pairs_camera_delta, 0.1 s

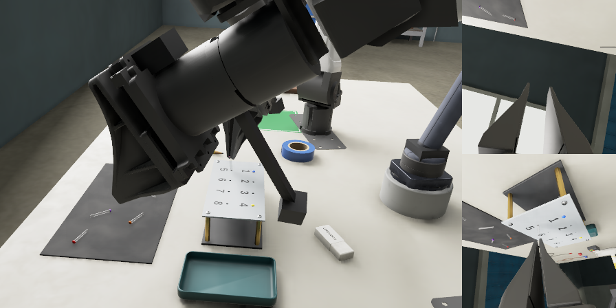R 2 -4 638, -31 93 -18, 91 24 -33, 3. L -88 28 376, -82 37 45, -25 48 -84, 24. Camera 350, 5 -90 -43

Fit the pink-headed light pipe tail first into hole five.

R: position x=+0 y=+0 z=+1 rotation rx=-1.0 ry=-0.4 rz=+0.6 grip=-3 | L: position x=+0 y=+0 z=+0 rotation rx=+0.0 ry=+0.1 rz=-0.1
